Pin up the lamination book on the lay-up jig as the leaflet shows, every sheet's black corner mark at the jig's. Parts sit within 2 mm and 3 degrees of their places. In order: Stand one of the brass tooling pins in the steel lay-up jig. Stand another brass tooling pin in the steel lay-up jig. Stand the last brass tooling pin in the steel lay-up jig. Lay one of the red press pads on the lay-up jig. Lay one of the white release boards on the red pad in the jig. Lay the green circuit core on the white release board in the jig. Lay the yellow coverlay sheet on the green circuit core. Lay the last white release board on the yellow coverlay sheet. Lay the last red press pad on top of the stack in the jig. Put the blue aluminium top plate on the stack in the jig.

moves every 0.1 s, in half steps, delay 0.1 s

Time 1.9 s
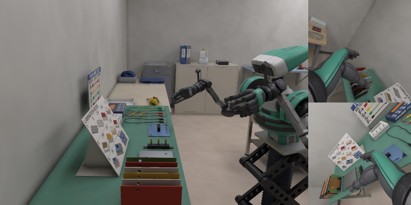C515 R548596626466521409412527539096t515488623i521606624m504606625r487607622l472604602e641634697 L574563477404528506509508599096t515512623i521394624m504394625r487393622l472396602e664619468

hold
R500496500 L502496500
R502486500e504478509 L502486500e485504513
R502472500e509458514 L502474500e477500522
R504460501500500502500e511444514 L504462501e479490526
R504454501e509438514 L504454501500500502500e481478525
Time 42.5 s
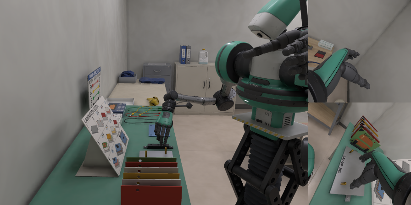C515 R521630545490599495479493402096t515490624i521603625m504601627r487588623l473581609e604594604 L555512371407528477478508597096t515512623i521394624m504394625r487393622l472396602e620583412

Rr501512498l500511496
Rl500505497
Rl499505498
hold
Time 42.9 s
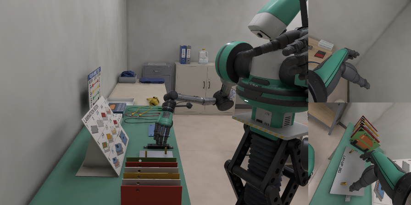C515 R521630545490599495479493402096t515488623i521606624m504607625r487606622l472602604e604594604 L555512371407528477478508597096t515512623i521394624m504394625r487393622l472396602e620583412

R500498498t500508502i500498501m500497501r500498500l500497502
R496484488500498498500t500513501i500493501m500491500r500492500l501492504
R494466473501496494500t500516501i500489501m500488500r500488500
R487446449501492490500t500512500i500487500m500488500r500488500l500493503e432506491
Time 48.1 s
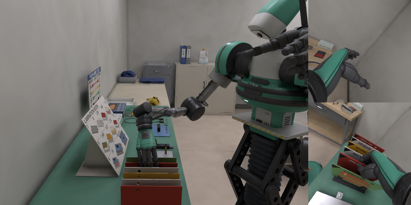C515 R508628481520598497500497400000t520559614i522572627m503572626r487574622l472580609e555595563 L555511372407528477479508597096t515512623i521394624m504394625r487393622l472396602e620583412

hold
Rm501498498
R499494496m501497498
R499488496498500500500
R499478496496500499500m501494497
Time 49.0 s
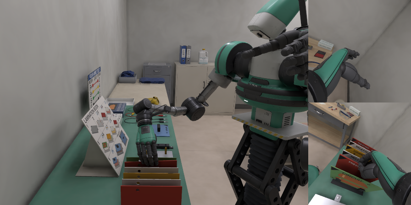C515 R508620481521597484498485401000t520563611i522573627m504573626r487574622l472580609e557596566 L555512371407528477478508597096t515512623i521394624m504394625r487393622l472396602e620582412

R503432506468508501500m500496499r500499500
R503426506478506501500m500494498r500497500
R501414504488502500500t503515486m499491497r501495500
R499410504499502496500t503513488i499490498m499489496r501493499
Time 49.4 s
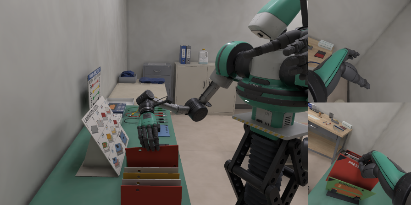C515 R509605481520593468494468405000t520569606i522572627m504568624r488573622l472580609e559597568 L556512371407528477478508597096t515512623i521394624m504394625r487393622l472396602e620583412

R496420513507506493500t503511489i499492499m500497499r500498500
R495438523514512488500m500504502r500502500
R493462525514514486500m501506503
R496484517509508491500r500503500
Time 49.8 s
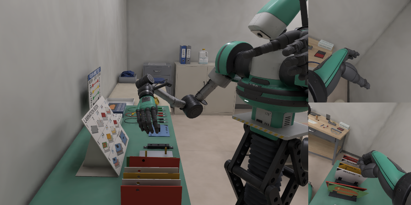C515 R508591485524593473485476404000t521570606i522573627m504568625r488572622l472580609e553593569 L555512371407528477478508597096t515512623i521394624m504394625r487393622l472396602e620583412

hold
R500500500m500501500
Rt501504497i499497499m500505500r500501500
Rt495479514i499505499
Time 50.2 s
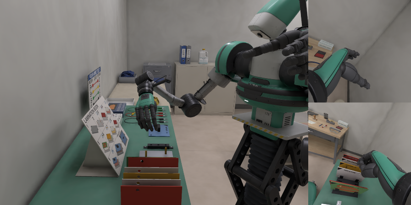C515 R508591486525593474484478404000t521570606i522573627m504570626r488573622l472580609e552593569 L555512371407528477478508597096t515512623i521394624m504394625r487393622l472396602e620583412

Ri499505499
Rt495480513i499504499
Rt496485507
Rt497489505
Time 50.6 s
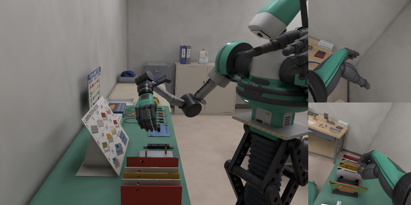C515 R508591486525593474484478404013t515549620i521578626m504574626r488574622l472580609e552593569 L555512371407528477478508597096t515512623i521394624m504394625r487393622l472396602e620583412

hold
hold
hold
hold
R514512502503498506500
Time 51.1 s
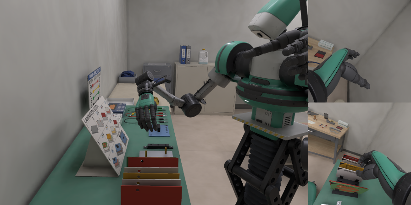C515 R508591486525593474484478404022t513539624i521578626m504574626r488574622l472580609e552593569 L555512371407528477478508597096t515512623i521394624m504394625r487393622l472396602e620583412

R531528504508496513500
R549546505513494520500
R564556507516492526500
R572564508516490530500
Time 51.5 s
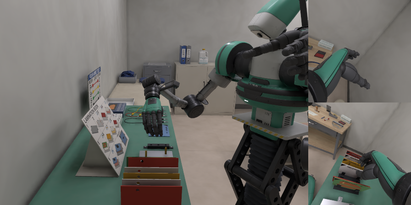C515 R516600487513598482491484402022t513539624i521578626m504574626r488574622l472580609e558596574 L555512371407528477479508597096t515512623i521394624m504394625r487393622l472396602e620583412

R570566508516490530500
R566564507516490528500
R559562506516492526500
R545558504511494519500
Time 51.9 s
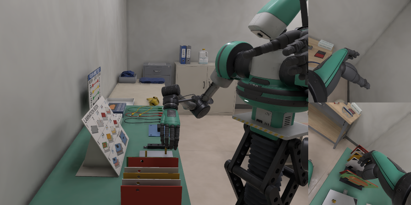C515 R529613489494600494500494400022t513539624i521578626m504574626r488574622l472580609e568599583 L555512371407528477479508597096t515512623i521394624m504394625r487393622l472396602e620583412

R527552502505496509500
R512544500
R504536499
R500528500
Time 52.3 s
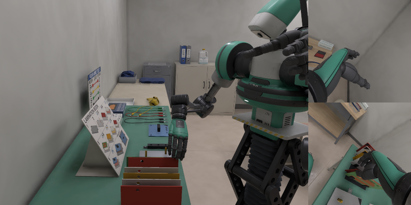C515 R533623490489599496501496400022t513539624i521578626m504574626r488574622l472580609e572599586 L555512371407528477478508597096t515512623i521394624m504394625r487393622l472396602e620583412

R500520500
R500512500
hold
R500500500
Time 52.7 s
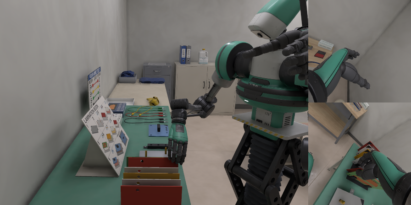C515 R533626489490599496502496400022t513539624i521578626m504574626r488574622l472580609e573600586 L555512371407528477478508597096t515512623i521394624m504394625r487393622l472396602e620583412

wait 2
R500500498
R501500496
R501500492e502506488
R501500490
R501500490
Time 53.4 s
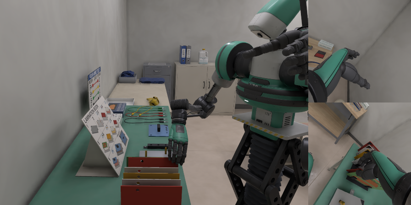C515 R533626488490599496502496400022t513539624i521578626m504574626r488574622l472580609e573601585 L555512371407528477478508597096t515512623i521394624m504394625r487393622l472396602e620583412

R501500490
R498500488
R500500488
R501500490
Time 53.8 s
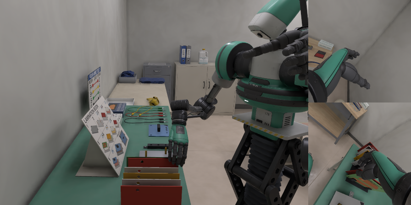C515 R533626486490599496501496400022t513539624i521578626m504574626r488574622l472580609e572601583 L555512371407528477478508597096t515512623i521394624m504394625r487393622l472396602e620583412

R501502490
R501502490
R500502488
R500500488
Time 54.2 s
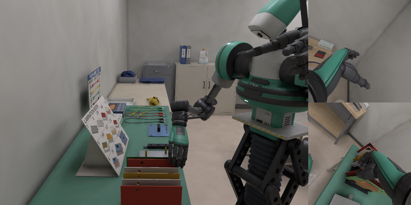C515 R533626484490599496502496400022t513539624i521578626m504574626r488574622l472580609e572601581 L555512371407528477478508597096t515512623i521394624m504394625r487393622l472396602e620583412

R500500488
R501500490
R501500492
R499500494
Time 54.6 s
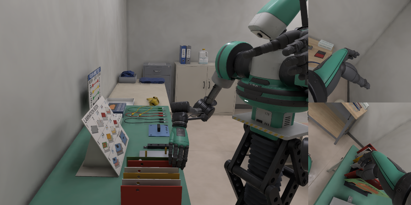C515 R533627481490599496502496400022t513539624i521578626m504574626r488574622l472580609e571602579 L555512371407528477478508597096t515512623i521394624m504394625r487393622l472396602e620583412

hold
R500500500
hold
hold
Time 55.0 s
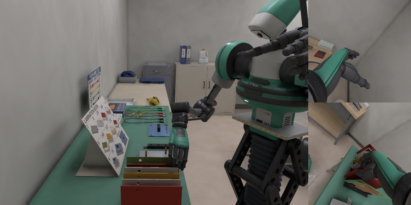C515 R533627481490599496502496400022t513539624i521578626m504574626r488574622l472580609e571602578 L555512371407528477478508597096t515512623i521394624m504394625r487393622l472396602e620583412

R490500499499502496500
R480500499499502492500
R465500499498502488500
R458502500500502484500
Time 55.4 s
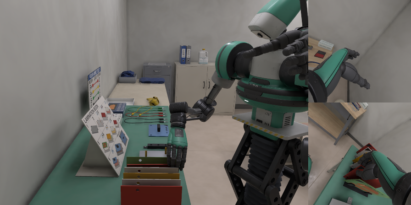C515 R531627481493600496500496400022t513539624i521578626m504574626r488574622l472580609e569601577 L556512371407528477478508597096t515512623i521394624m504394625r487393622l472396602e620583412

R453504499499504482500
R453504499497504482500
R454504500497502482500
R456504500498502484500
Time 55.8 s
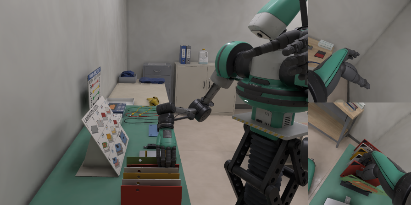C515 R521628480506600495498495400022t513539624i521578626m504574626r488574622l472580609e563600572 L555512371407528477478508597096t515512623i521394624m504394625r487393622l472396602e620583412

R460504500498502486500
R465506499500504488500
R470504500501504490500
R474504502499502490500
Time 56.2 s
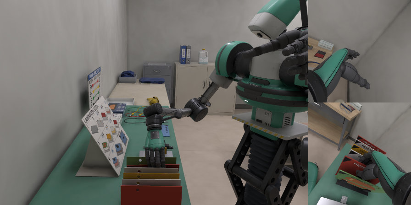C515 R514629480516599494495495400022t513539624i521578626m504574626r488574622l472580609e559598567 L555512371407528477478508597096t515512623i521394624m504394625r487393622l472396602e620583412

R484502500
R492500499500500498500
R500500500
hold
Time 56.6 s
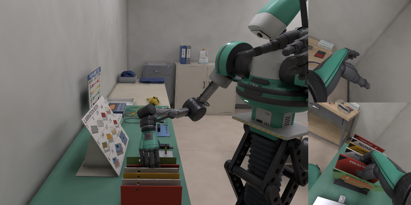C515 R511629480520598494495495400022t513539624i521578626m504574626r488574622l473580609e557597566 L555512371407528477478508597096t515512623i521394624m504394625r487393622l472396602e620583412

hold
R500500500
Rt503514495i500493500m500495500r500499500
Rt506524489m500496500
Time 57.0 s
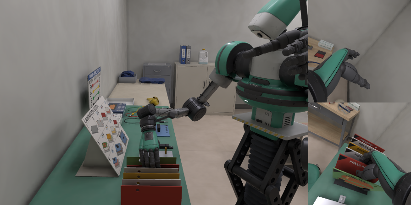C515 R511630480520598494495495400021t513540624i521578626m504574626r488574622l473580609e557597566 L555512371407528477478508597096t515512623i521394624m504394625r487393622l472396602e620583412

Rt506522489i501493501m500496500
Rt504515490i500493500m500499500
Rt504515487i500492499m499497499
Rt505517484i500489498m499496498
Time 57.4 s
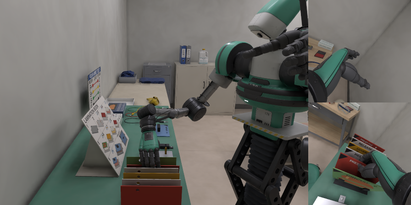C515 R511630480520598494495495400000t518560615i521572627m504572626r488574622l473580609e557597566 L555512371407528477478508597096t515512623i521394624m504394625r487393622l472396602e620583412

Rt506520481m499495497
Rt506520480m500494497r499499500
Rt505518482i499491499m501491497r499498500
Rt504517484m501489497r499497499
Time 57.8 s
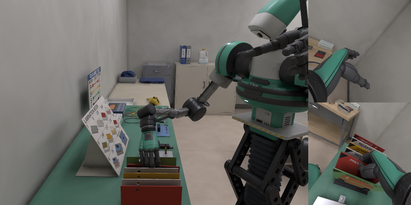C515 R511630480520598494495495400000t521564610i522574627m504573625r487574622l473580609e557597566 L555512371407528477478508597096t515512623i521394624m504394625r487393622l472396602e620583412

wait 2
R500494500498500500500
R500486500496498499500
R498476502492496499500
R498468502488496500500
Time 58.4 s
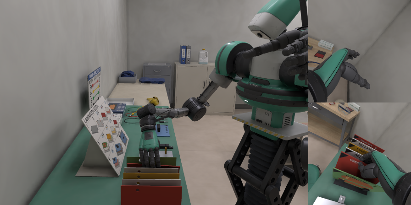C515 R511629480520598493496493400000t521565610i521575627m504573626r487573621l472580609e557597566 L555512371407528477478508597096t515512623i521394624m504394625r487393622l472396602e620583412

R499458504480500501500
R501448504474502500500
R503446504472504500500
R503454504476504499500
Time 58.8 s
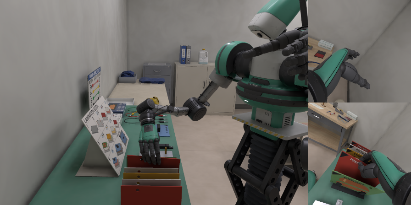C515 R511620480520596480497481402000t521565610i521575627m504572626r487572621l472580609e559597568 L555512371407528477479508597096t515512623i521394624m504394625r487393622l472396602e620583412

R501472504484504500500m500498500r501501501
R500486502492502499500m500497499
Rm501495498
Rt502515486m501491497
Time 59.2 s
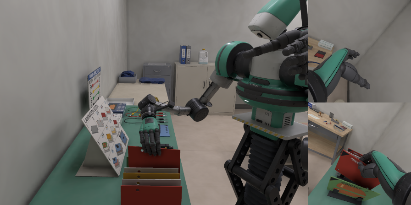C515 R511613480520592468494468405000t522566609i521576627m504573626r487573622l472580609e561599570 L555512371407528477478508597096t515512623i521394624m504394625r487393622l472396602e620583412

Ri500487498m501489496
hold
R500496500
R500482500500496502500
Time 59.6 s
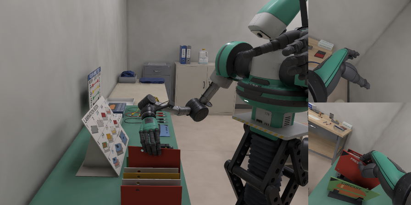C515 R511614480520592468494468405000t522566609i521577627m504573626r488573622l472580609e561599570 L555512371407528477478508597096t515512623i521394624m504394625r487393622l472396602e620583412

R498464500500492502500
R496442503501486504500e472482486
R497428505503482504500e461476481
R497422507504482501500
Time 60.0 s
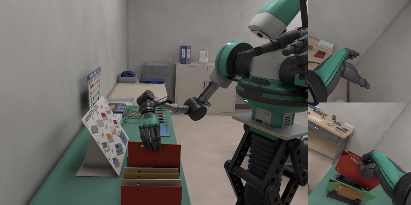C515 R510605481520593470502469405000t522566609i521577627m505573626r488573622l472580609e556595568 L555512371407528477478508597096t515512623i521394624m504394625r487393622l472396602e620582412

R495430511508488499500
R493446519513502490500
R491462525518514483500
R492470531519520479500
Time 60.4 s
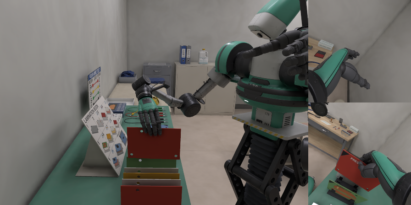C515 R509593484525594477504476403000t522566609i521577627m505573626r488573622l472580609e549590567 L555512371407528477478508597096t515512623i521394624m504394625r487393622l472396602e620583412

R493472533521522479500
R491474534521522477500
R490476532523522477500
R490480532523522479500
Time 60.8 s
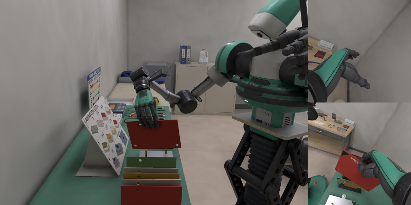C515 R508588490535592486489489401000t522566609i521577627m505573626r488573622l472580609e546587568 L555512371407528477479508597096t515512623i521394624m504394625r487393622l472396602e620583412

R492486531523522479500e482476517
R491494534521522479500e484472529
R491504534521522479500e485470536
R491508534521522479500e485470536
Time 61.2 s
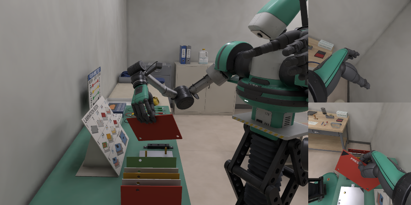C515 R507585498550587494471510405000t522566609i521577627m505573626r488573622l472580609e542581574 L555512371407528477479508597096t515512623i521394624m504394625r487393622l472396602e620582412

R493508533523522477500e487470534
R491508534523522477500e488470530
R491510534521522479500e491476523
R491524534521522479500e495482525
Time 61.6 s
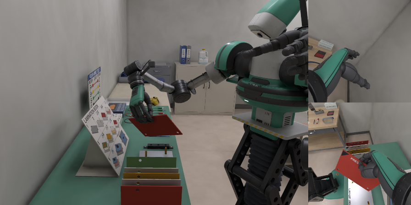C515 R505586504561579499461529413000t522566609i521577627m505573626r488573622l472580609e540576579 L555512371407528477479508597096t515512623i521394624m504394625r487393622l472396602e620582412

R493540533523522479500e497484525
R491556536523522479500e503492520
R491564536523522479500
R491568536521522479500
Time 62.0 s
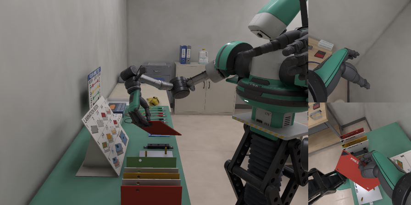C515 R504594512573569500454548426000t522566609i521577627m505573626r488573622l472580609e540573584 L555512371407528477479508597096t515512623i521394624m504394625r487393622l472396602e620583412

R493570533521522479500
R493568535523522479500
R493568535523522479500
R491564536523522479500
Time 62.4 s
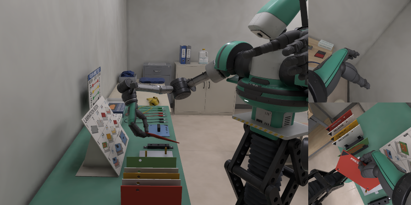C515 R502610520584555497453569445000t522566609i521577627m505573626r488573622l472580609e541575584 L555512371407528477478508597096t515512623i521394624m504394625r487393622l472396602e620583412

R493558533521522479500
R493554535523522479500
R493552535523522479500
R493552535523522479500
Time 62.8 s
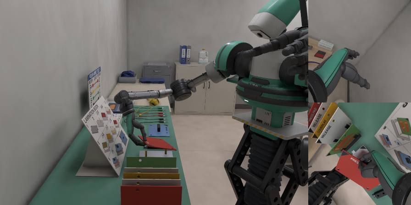C515 R501622527590542490458583465000t522566609i521577627m505573626r488573622l472580609e541576582 L555512371407528477478508597096t515512623i521394624m504394625r487393622l472396602e620582412

R493552535521520479500
R493548533520520481500
R494542529518518483500
R499526518512512488500
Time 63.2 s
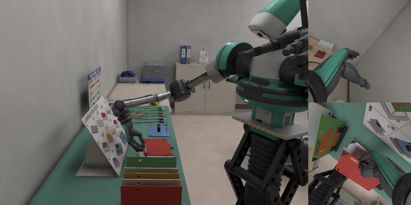C515 R500632534594530482467593484000t522566609i521577627m505573626r488573622l472580609e539576576 L555512371407528477478508597096t515512623i521394624m504394625r487393622l472396602e620582412

R501510508
R500502502502500500500
hold
hold
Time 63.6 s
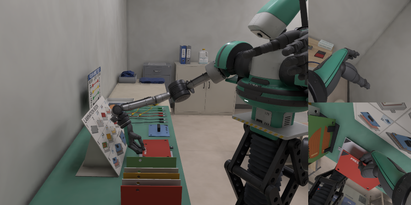C515 R499634535594527480470595489000t522566609i521577627m505573626r488573622l472580609e539576575 L555512371407528477478508597096t515512623i521394624m504394625r487393622l472396602e620582412

hold
R502502498499500504500
R505504493497502510500
R507506489496502515500
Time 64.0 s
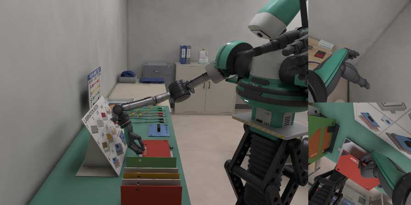C515 R500635535593531479466593488000t522566609i521577627m505573626r488573622l472580609e540577577 L555512371407528477479508597096t515512623i521394624m504394625r487393622l472396602e620583412

R509506489496504515500
R507510491497502510500
R503512495499502506500
R499514496
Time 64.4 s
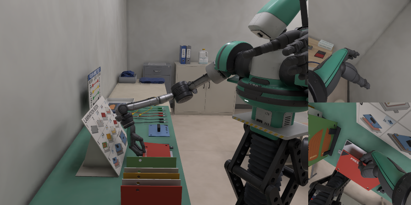C515 R501637533590538477459590487000t522566609i521577627m505573626r488573622l472580609e543579582 L555512371407528477478508597096t515512623i521394624m504394625r487393622l472396602e620583412

R498516500500500498500
R500516500499500496500
R500514500499500496500
R500508500
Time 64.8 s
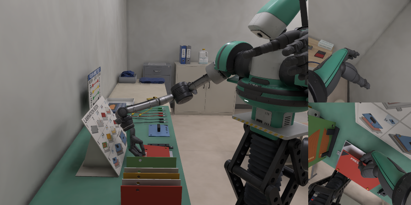C515 R501641533590536477460591486000t522566609i521577627m505573626r488573622l472580609e542579579 L555512371407528477478508597096t515512623i521394624m504394625r487393622l472396602e620583412

R498504500
hold
hold
hold
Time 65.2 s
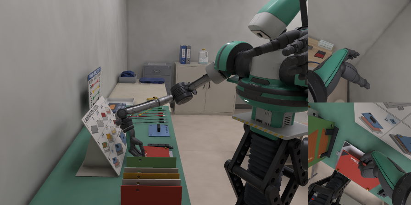C515 R500641533590536477460591486000t522566609i521577627m505573626r488573622l472580609e542579578 L555512371407528477478508597096t515512623i521394624m504394625r487393622l472396602e620582412

R502498500t501508494i500493500m500498500
R502498500502500502500t500501500i500499500m500499500
R502500500505500507500t500499500i500501500m500501500r500501500l500501500
R504504497506500513500t500498500i500501499m500501499r500502500l500502500
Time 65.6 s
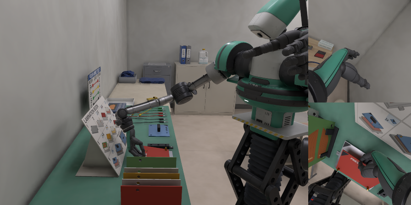C515 R500641532590537477459590487000t522565610i522578627m504575626r488573622l472580609e542580579 L555512371407528477478508597096t515512623i521394624m504394625r487393622l472396602e620583412

R506506497507498519500t500498500i500502499m500501499r500503500l500503500
R508508497510498525500t499495502m500502500r500503500l500504500
R508508499510500527500t496476510m500505500r500504500
R506508497510500525500t495469512i499498499r500502500l500502500
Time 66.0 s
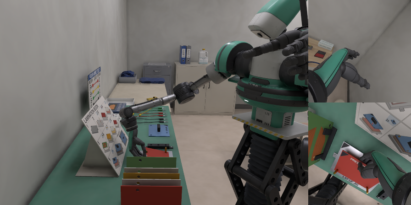C515 R502644532582554481444583492008t521557614i522581626m504578626r487577622l472585609e547581587 L555512371407528477479508597096t515512623i521394624m504394625r487393622l472396602e620583412

R499504496507498523500t495471510i499495499m500501499r500499500l500499500e510494529
R492502497505498523500t497481505i499494499m500499499r500497500l500498500
R482502499505498522500t498489502i500495499r500495500l500497500
R474498500503498518500t499494501m500498500r500495500l500497500
